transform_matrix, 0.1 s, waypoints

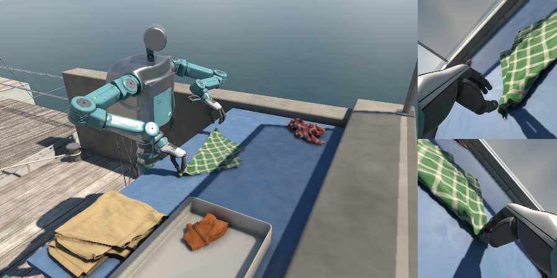R 438 -377 24, 11 0 -99, 99 7 11, 0, tips 15 40 124, 22 51 126, 3 47 124. L 442 71 74, 12 -1 -99, -99 11 -12, 28, tips 15 -25 124, 21 -69 125, 4 -69 125. Base. Camera 998 -1365 752, -35 82 -46, 93 38 -3
right matrix: -0.070 0.992 0.107 0.438 0.998 0.071 -0.004 -0.377 -0.011 0.106 -0.994 0.024; gripper: 0.000; thumb: 0.015 0.040 0.124; index: 0.022 0.051 0.126; middle: 0.003 0.047 0.124
left matrix: -0.111 -0.987 0.117 0.442 -0.994 0.111 -0.012 0.071 -0.001 -0.117 -0.993 0.074; gripper: 0.028; thumb: 0.015 -0.025 0.124; index: 0.021 -0.069 0.125; middle: 0.004 -0.069 0.125
base: 0.000 0.000 0.000

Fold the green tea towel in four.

right matrix: -0.070 0.992 0.107 0.437 0.998 0.071 -0.004 -0.377 -0.011 0.106 -0.994 0.024; thumb: 0.020 0.074 0.105; index: 0.018 0.024 0.112; middle: 0.005 0.038 0.118
left matrix: -0.106 -0.989 0.102 0.446 -0.994 0.106 -0.003 0.074 -0.008 -0.102 -0.995 0.084; gripper: 0.029; thumb: 0.015 -0.026 0.124
base: 0.001 0.000 0.000
